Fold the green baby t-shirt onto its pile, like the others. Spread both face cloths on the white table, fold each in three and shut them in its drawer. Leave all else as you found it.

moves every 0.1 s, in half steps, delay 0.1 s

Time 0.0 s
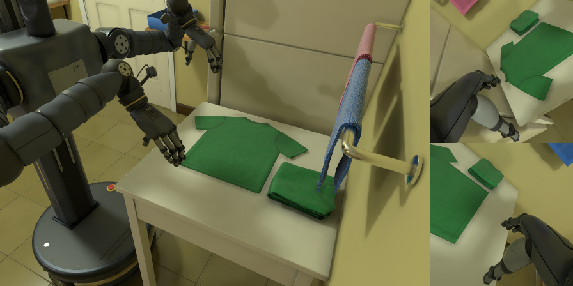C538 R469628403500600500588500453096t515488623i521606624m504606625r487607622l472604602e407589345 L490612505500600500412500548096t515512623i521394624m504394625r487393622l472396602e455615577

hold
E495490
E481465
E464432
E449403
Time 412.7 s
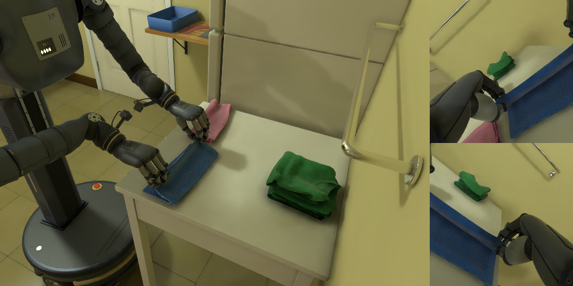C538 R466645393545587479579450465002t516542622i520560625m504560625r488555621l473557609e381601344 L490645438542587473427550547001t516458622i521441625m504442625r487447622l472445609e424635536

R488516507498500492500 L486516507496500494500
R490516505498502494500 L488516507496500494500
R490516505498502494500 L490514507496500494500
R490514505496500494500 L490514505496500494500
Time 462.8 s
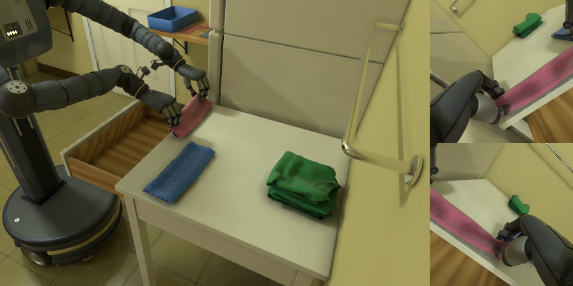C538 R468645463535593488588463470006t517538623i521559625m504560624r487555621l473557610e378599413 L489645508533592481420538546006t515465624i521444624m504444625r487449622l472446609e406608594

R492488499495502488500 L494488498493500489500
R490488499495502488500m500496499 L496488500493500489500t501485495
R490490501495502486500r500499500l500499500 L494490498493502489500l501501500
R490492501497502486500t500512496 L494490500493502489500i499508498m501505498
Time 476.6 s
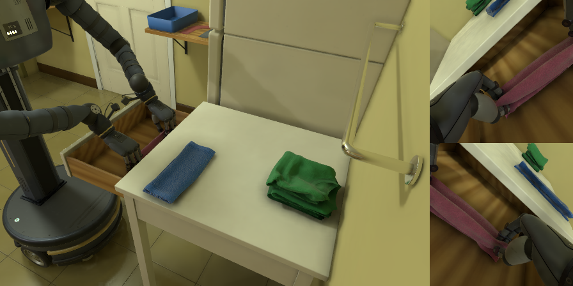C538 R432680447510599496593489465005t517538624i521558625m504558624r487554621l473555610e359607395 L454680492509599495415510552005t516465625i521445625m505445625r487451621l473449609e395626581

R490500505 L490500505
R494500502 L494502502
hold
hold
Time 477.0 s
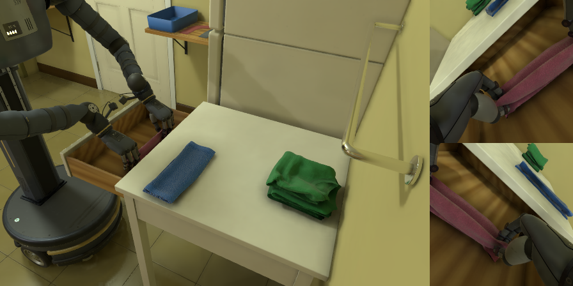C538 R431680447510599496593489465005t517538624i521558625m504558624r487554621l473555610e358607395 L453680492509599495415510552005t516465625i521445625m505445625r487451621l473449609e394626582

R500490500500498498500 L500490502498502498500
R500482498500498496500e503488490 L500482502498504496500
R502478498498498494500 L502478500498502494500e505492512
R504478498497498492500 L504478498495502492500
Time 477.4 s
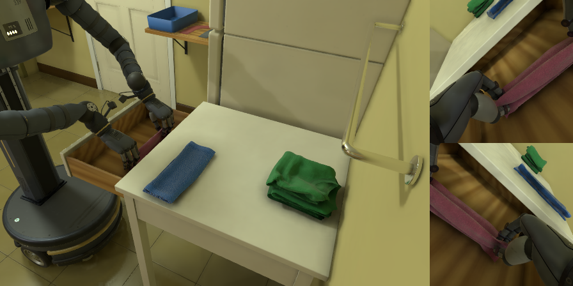C538 R431678447512599496593488466005t517538624i521558625m504558624r487554621l473555610e358606394 L453678492510599493416512553005t516465625i521445625m505445625r487451621l473449609e394625583

R508480495497498492500 L506478498493502490500
R508480493495500490500 L508480497493500490500
R510476495495500486500 L510478497493500487500
R510478495495500482500 L512476495491500485500
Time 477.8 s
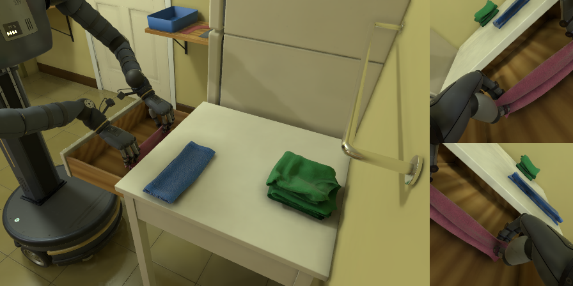C538 R432673446518598494593481467005t517538624i521559625m504558625r487554621l473555610e358605393 L454673492517598489417520553005t516465625i521445625m505445625r487451621l473449609e394624585

R511480493492500481500 L512478495489500483500m500506498
R511482493492500481500 L513482493489500483500
R511488493494500480500 L513490493489500483500
R513496493492500481500 L513496493489500483500
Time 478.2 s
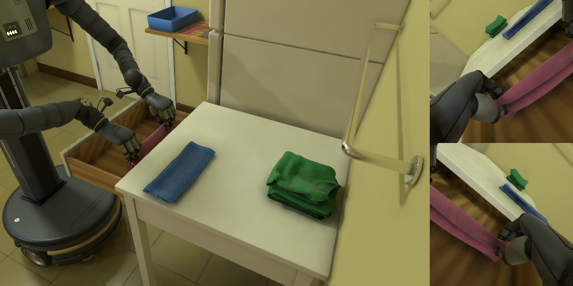C538 R436668445533594488588465469005t517539623i521559625m504558625r487554621l473555610e357606393 L458668490530593481421536550005t516465624i521444626m504445626r487451621l473449609e389627585

R515502491492500481500e500508506 L515500493489500483500
R517502491492500481500 L519502492489500483500
R519504490494500480500 L519504490489500483500i499510496
R519506490495500482500t500512496 L519504490489500483500
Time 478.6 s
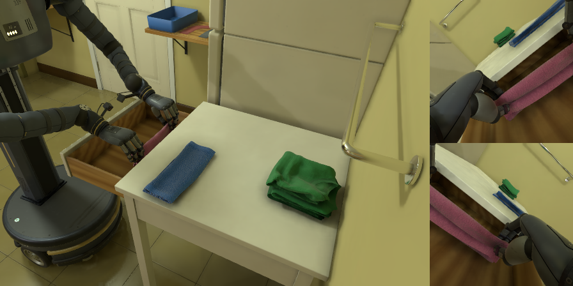C538 R440668443546587484582451471005t517539623i521560625m504559625r487554621l473555610e356609394 L462668488542587473427550547005t516464624i521444626m504444626r487451621l473449609e384631582

R515504491495500484500 L515504493491500487500
R511502493495500488500 L511504493495500490500
R510504497i499490497 L508506495
R506510498 L506508498
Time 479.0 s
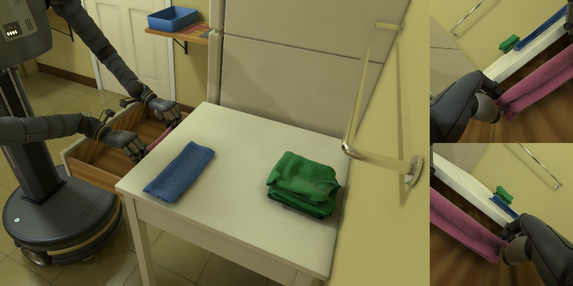C538 R444669441555581481577442473005t517540623i521560626m504559625r487554621l473555610e356610396 L465669486549581469432558544005t516464624i521444626m504444626r487451621l473449609e380635578

R504514498 L504512500
R502516498502500502500r500499500 L502516500500500502500
R500514500502500504500 L500516500
R498512500502500506500 L500510500502500504500
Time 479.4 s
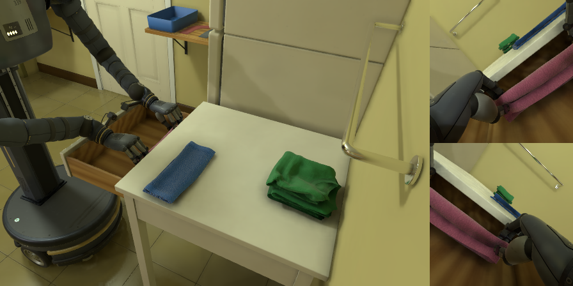C538 R444672440554582481577443473005t517540623i521560626m504559625r487553621l473555610e356612397 L466672486548582469431558544005t516464624i521444626m504444626r487451621l473449609e379635576

R496508502503500510500e506492498 L496506502507500510500
R494504502505500516500e508486493 L494504504509500515500
R492502505508500521500 L492504505512500519500
R488502505508500525500 L490502505514500521500
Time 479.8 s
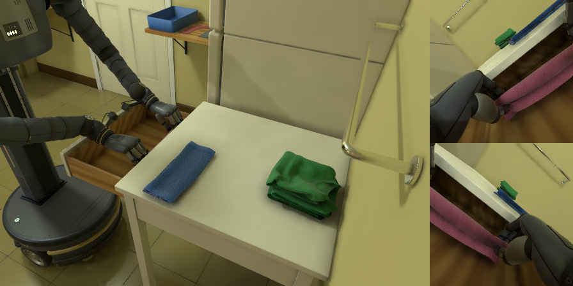C538 R443674441546587484582451471005t516539623i521560626m504559625r487553621l473555610e357609396 L465674487541587473427549547005t516464624i521444626m504444626r487451621l473449609e386631579

R488502505508500527500 L488500505516500523500e551466514
R488502505510500525500t500513495 L488500505516500525500
R492500505508500523500i500490497 L490502507516500523500
R492500505508500523500m500496499 L492502505514500521500
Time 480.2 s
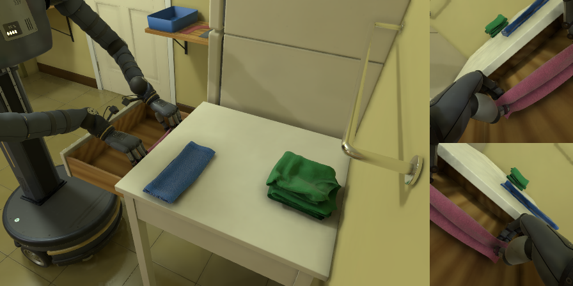C538 R440674442530595490589468469005t516539624i521559626m504558625r487553621l473555610e358607395 L462674488528594482420533551005t516465624i521444625m504445626r487451621l473449609e394626581

R492500505508500523500e514480495 L492500505514500521500i499509497
R494498502508500523500l499499500e516478495 L492500505514500521500
R494500502508500521500m500496499 L496500502512500519500
R496500502508500519500t500515495r500499500 L496500502511500517500
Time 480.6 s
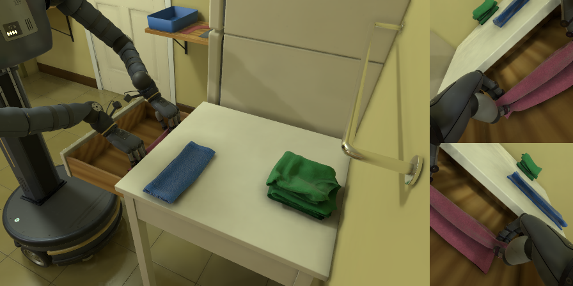C538 R438675444513599495593486467005t517538624i521558625m504558625r487553621l473555610e361603394 L460675489512599492417515553005t516465625i521445625m504446626r487451621l473449609e400623580

R496502500505500518500 L496500502509500515500t501482494r500501500
R498502498503500514500i499491497m500496498 L498502500507500513500
R500506498503500510500l500499500 L500506500507500510500
R502508500503500508500t500516494 L502506500504500506500
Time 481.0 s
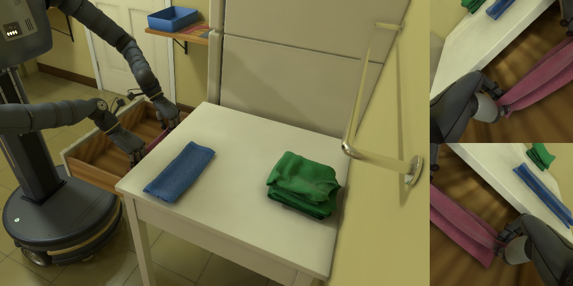C538 R437675444500600500594500467005t517537624i521557625m504557625r487552621l472554610e363601394 L459675489500600500416500554005t515466625i521445625m504446625r487452621l473449609e405620576

R502508498502500506500 L502508500504500506500
R500508498502500506500 L502508500
R500508498 L502508500502500502500
R502508498 L502508500
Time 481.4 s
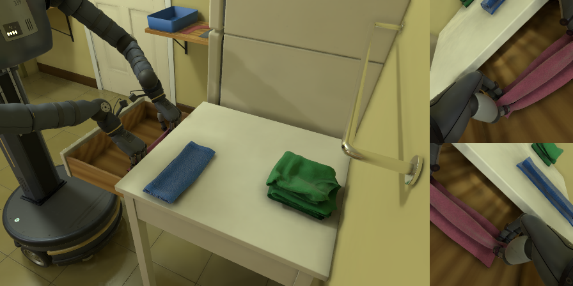C538 R437677444495600502594505467005t517537624i521557625m504557625r487552621l472553610e364601395 L459677489497600502416496554005t516466625i521446625m504446625r487452621l473449609e406620575

R502508498 L502508500
R502508498 L502508500
R502508498 L504508500
R502506498 L504506500
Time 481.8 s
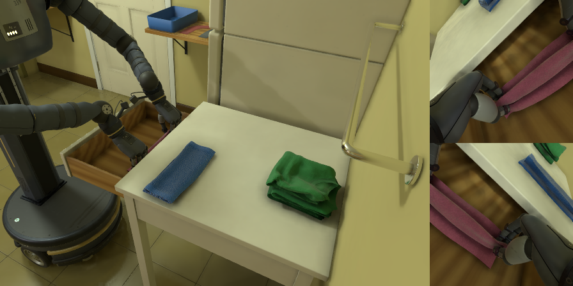C538 R438679444495600502594506467005t517537624i521557625m504557625r487552621l472553610e364602395 L459679489496600503416495554005t516466625i521446625m504446625r487452621l473449609e406621574

L502504500
R500502500
hold
hold
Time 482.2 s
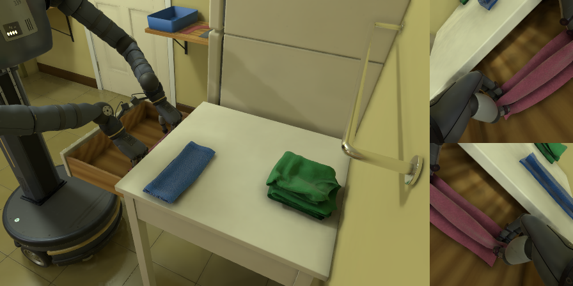C538 R438680444495600502594505467005t517537624i521557625m504557625r487552621l472553610e364602396 L460680489496600503416495554005t515466625i521446625m504446625r487452621l473449609e406621573

R498500498 L498500502m500505498
R496500500498500498500t500511496i500494498m500498499r500502500l500502500 L496500502498500500500t501485496i500505498m500502499r500497501l499498500
R494500500498500496500t499503498i500499499m500501500r500506500l500505500 L496500504498500498500t500494498i500499499m500497499r500492501l499492500
R494500500t498496500i500503500m500504500r500509500l500508500e500496498 L496500504t500499499i500496500m500495500r501492500l499489500
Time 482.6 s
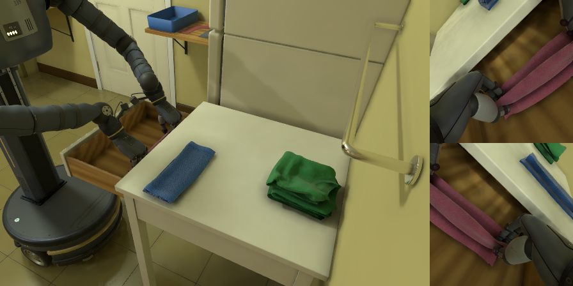C538 R437680444496600501594504467006t517537624i521558625m504557625r487554621l472555609e364602396 L459679489497600502416496554006t516466625i521444625m504445625r487449622l472447609e405621575

R494500500500500498500t498494500i500505500m500505500r501509500 L496500502498500498500t499503499i500493500m500493500r500489500l500491500
R496498502498500496500t498494500i500505500m500505500l500507500 L496500502498500496500t499502499r500493500l500494500
R494500502t499493500i499505500m500505500r500505500l500506500 L494500502t499505500i500493500m500493500r500492500l501494500
R494500504500500496500t500496500i500504500r500504500l500506500 L494500502t499505500i500496500r500495500l501494500
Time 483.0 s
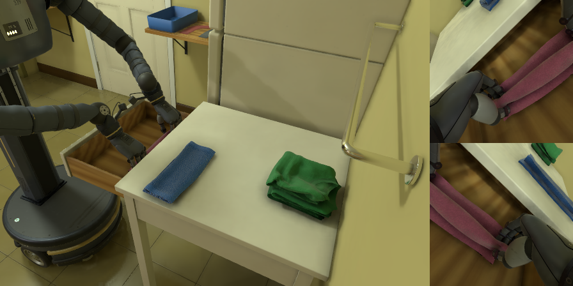C538 R436680444498600500594502467019t515530624i521563625m504563625r488563621l472564610e363602395 L458680490499600501416499554016t515469624i521437625m504437625r488438622l472437609e404621576

R496500502500500496500t500497500i500503500m500503500r500504500l500505500 L494500502498500498500t499505500i500496500m500496500r500495500l501494500
R496500502t500497500i500504500m500504500r500504500l500505500 L494500502498500496500t500504500i500497500m500497500r500496500l500495500
R494500502500500498500r500503500 L496500502i500497500r500496500l500496500
R494500502498500496500t500496500i500504500m500504500r500504500l500504500 L496500502498500498500t500503500i500496500m500497500r500496500l500496500
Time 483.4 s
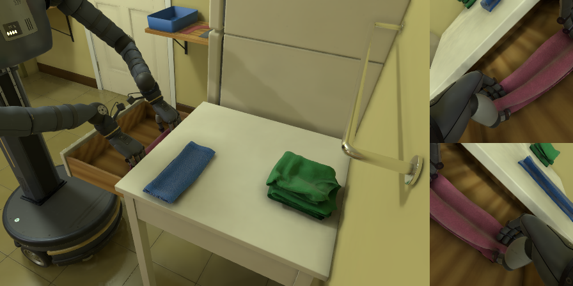C538 R435680445501600500594499467027t515526624i521568625m504568625r488568621l472570610e362603395 L457680491501600500416501554027t515474624i521433625m504432625r488433622l473430609e403622577

R494500500l500503500 L494500502498500498500t500503500m500497500r500496500l500497500
R494500502500500498500t500496500i500504500m500504500r500504500l500504500 L494500502498500498500t500504500i500497500m500496500r500496500l500497500
R494500502500500496500t500496500r500503500l500503500 L494500502498500496500t500504500i500497500m500496500r500496500l500496500
R494500502t500496500i500504500m500504500r500504500l500504500 L494500504t500504500i500496500m500496500r500497500l500496500
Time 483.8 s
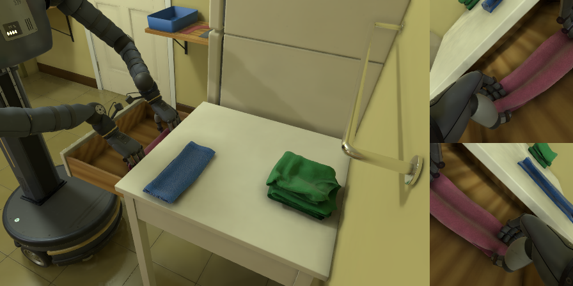C538 R434680445503600499594497467035t515522624i521572625m504572625r488572621l473574610e361604395 L456680491503600498416503554034t515478624i521429625m504428625r488428622l473426609e401622579

R494500502498500498500t500496500i500503500m500504500r500504500l500504500 L494500504500500498500t500504500i500496500m500496500r500496500l500496500
R494500502498500496500t500496500i500504500m500504500r500504500l500504500 L496500502500500498500t500504500i500496500m500497500l500497500
R494502502t500496500i500504500m500504500r500504500l500504500 L496500502498500498500t500504500i500496500m500496500r500496500l500496500
R494502500500502498500t500496500i500504500r500503500 L494500504498500496500t500504500r500497500
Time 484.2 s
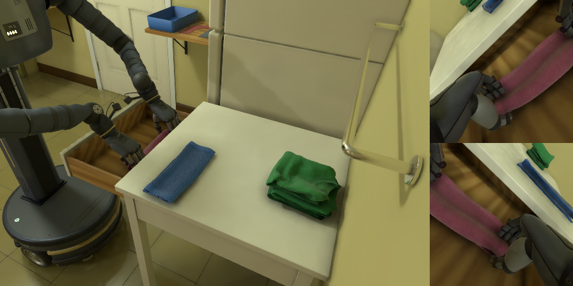C538 R433680445505600498594494467044t515517624i521577625m504577625r488577621l473579610e360605394 L455680492504600497416505554044t515483624i521424625m504424625r488423622l473421610e400623580

R492500503500502498500t500496500i500504500m500504500r500504500l500504500 L494502504t500504500i500496500m500496500r500496500l500496500
R492500505500500498500t501496500i500503500r500504500 L494502502498500498500m500497500r500496500l500497500
R494502502500500496500t501495500i500504500m500504500r500505500l500504500 L494500502498500498500t501505500i500495500m500495500r500495500l500495500
R494502502r500503500 L494500504
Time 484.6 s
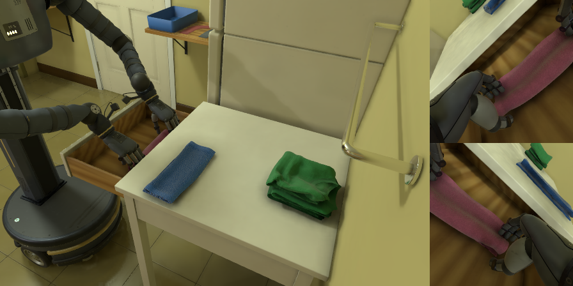C538 R432680446507600497594492466053t515513624i521581625m504581625r488582621l473584610e359606394 L454680492506600496416508553052t515487624i521420625m504419625r487419622l472417610e398623582

Rt500498500 L496500502500500498500
R500498500498500500500 Lt500501500
hold
R500500500
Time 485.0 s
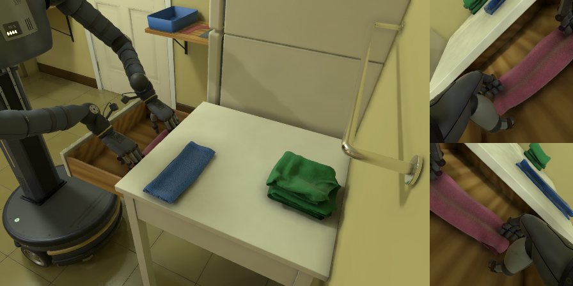C538 R431680446508600497594492466057t515511624i521583625m504582625r488583621l473585610e359606394 L454680493507600496416508553057t515490624i521417625m504417625r487417622l472414610e398623582

hold
R498496500 L498494500
R498490500 L498490500
R500484500 L500486500
R500482500 L500484500e508492505
